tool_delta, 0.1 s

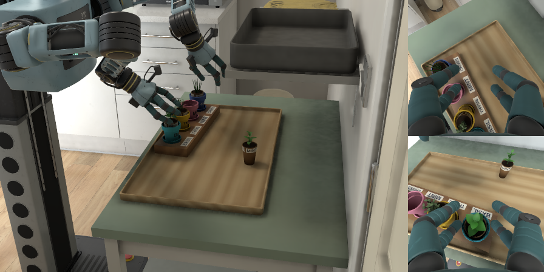R -106 585 1338, 76 64 3, 5 -1 -100, 49, tips 19 -33 131, 19 33 131, -19 33 131, -19 -33 131. L 16 522 1474, 37 85 37, 70 0 -71, 51, tips 18 33 131, 19 -34 131, -19 -34 131, -19 34 131. Base. Camera 712, -1 45 90, 100 2 0

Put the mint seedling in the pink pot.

R527499477505497496501t500500500m500500500r500500500 L473558493488503516501t500500500i500500500m500500500r500501500 B500500500
